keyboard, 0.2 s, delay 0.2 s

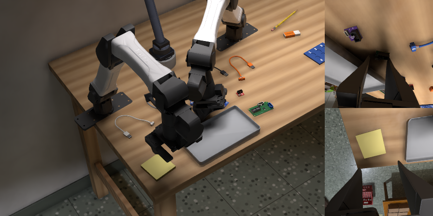R -54 1174 1020, 0 100 4, 79 -3 62, 75. L 62 1279 1235, 25 97 -5, 22 -1 98, 36. Camera 1292, -4 71 70, 100 5 0

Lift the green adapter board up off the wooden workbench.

L> s1 x8
